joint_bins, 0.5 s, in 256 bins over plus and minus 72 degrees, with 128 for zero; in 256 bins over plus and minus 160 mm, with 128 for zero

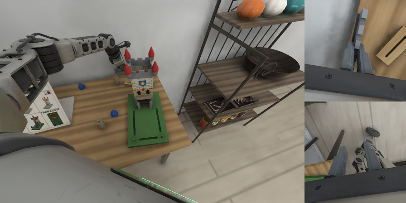R joints 52 86 -43 132 -86 99 100, 300 -330 240, 0 0 -100, -81 -58 0, 33. L joints 74 43 -91 46 92 -53 -49, 627 401 78, 36 -6 -93, -73 -63 -25, 8. Torso joints 461. Base. Head 20 53. Camera 110 25 526, 57 21 -79, 34 -94 0

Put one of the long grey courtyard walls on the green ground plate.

128 128 128 128 128 128 128 77 147 162 121 189 110 111 194 0 128 128 128 128 128 128
